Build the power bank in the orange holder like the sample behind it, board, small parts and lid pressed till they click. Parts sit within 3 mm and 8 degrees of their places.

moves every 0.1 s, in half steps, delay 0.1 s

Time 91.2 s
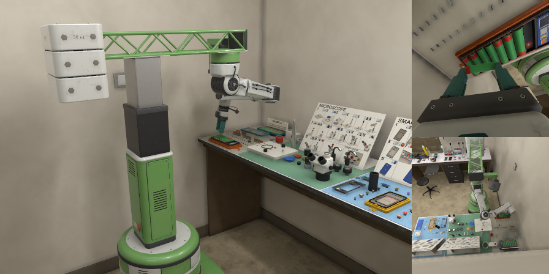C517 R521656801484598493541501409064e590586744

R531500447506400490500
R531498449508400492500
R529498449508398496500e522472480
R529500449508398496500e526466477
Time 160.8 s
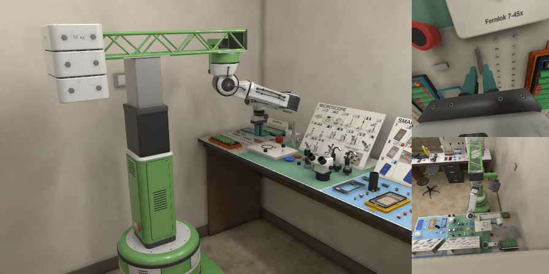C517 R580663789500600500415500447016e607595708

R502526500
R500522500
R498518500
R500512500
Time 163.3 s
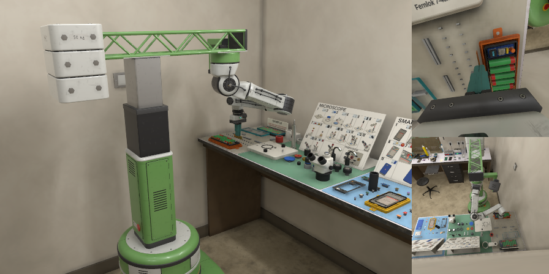C517 R540658782500600500415500448000e599601722

R410498482
R438504489
R464510493
R484508496
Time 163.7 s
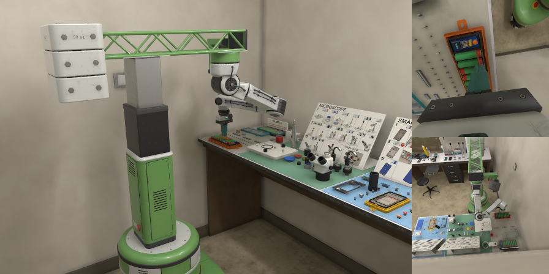C517 R524658779500600500415501447000e593605729

hold
hold
hold
R502504500
R502508500
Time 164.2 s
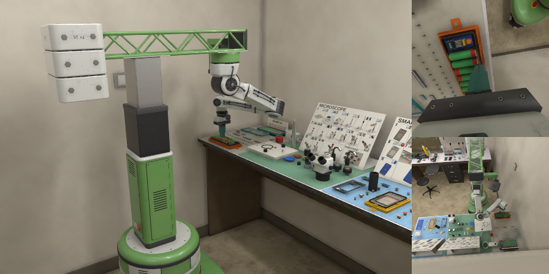C517 R523659778500600500415500447000e593605729

R502512500
R502510502
R502506502
R504504502
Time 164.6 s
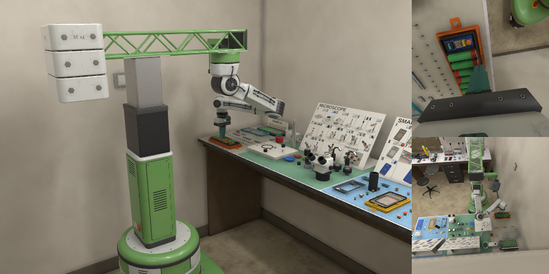C517 R523661778500600500415500447000e593606728

R504508502
R502512502
R500512500
R500510500500500500512e500498502
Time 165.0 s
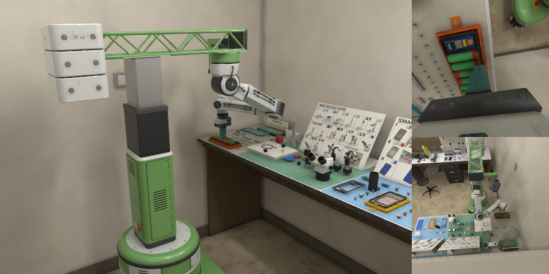C517 R523663779500600500415500447000e592607728

R500506500
hold
hold
hold
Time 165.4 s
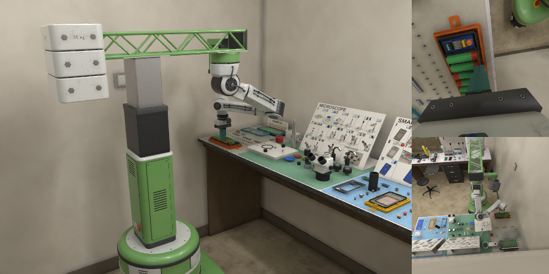C517 R523664779500600500415500447002e593607728

hold
hold
hold
hold
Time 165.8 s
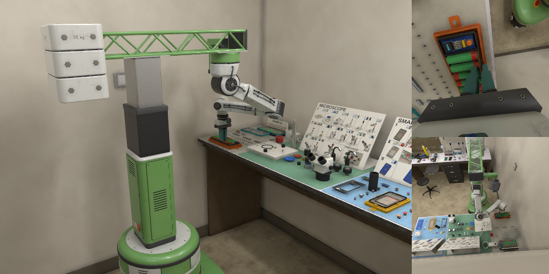C517 R523664779500600500415500447012e593607728

hold
R500488500
R500478502
R508476520
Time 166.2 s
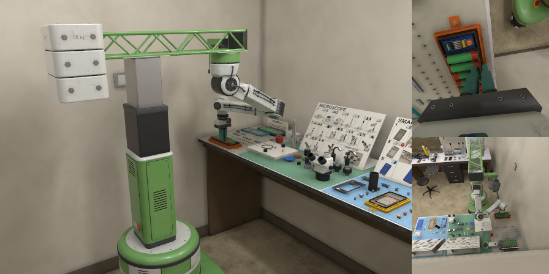C517 R524663779500600500415500447012e593606728

R517478544502500502504
R526484573504500504500
R534490595506500504500
R540496607508500504500e491480528
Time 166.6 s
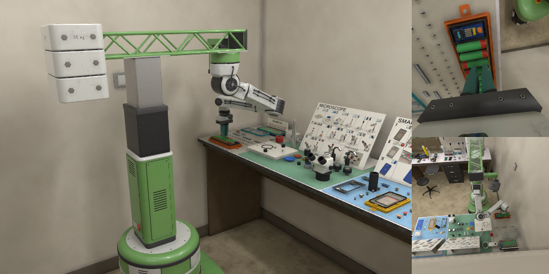C517 R528659791498600502415500447015e592602732

R542498609510500504500e489480530
R542498609510502506500e485482532
R542498611508500506500
R542498611508500504500
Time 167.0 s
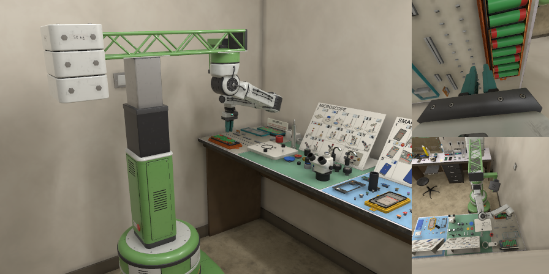C517 R537658814494600508415499447016e589598740

R540498609510500504500
R542498609510500504500
R540500607510500504500e457476551
R534504595508500502500
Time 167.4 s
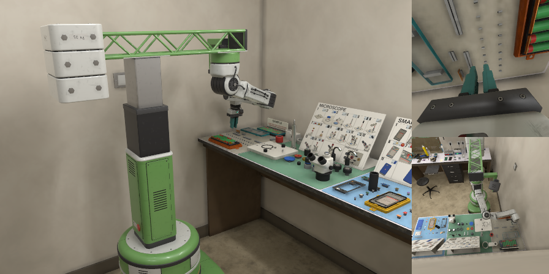C517 R546658837491599513415499447016e580594750

R528506577506500502500
R519512550506500502500
R511514528
hold
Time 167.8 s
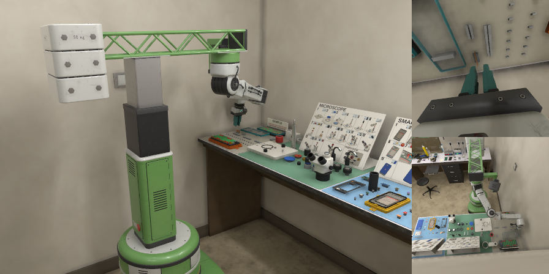C517 R551660851489598517415499447016e572593757

R502502502
hold
R500500500
R500502500
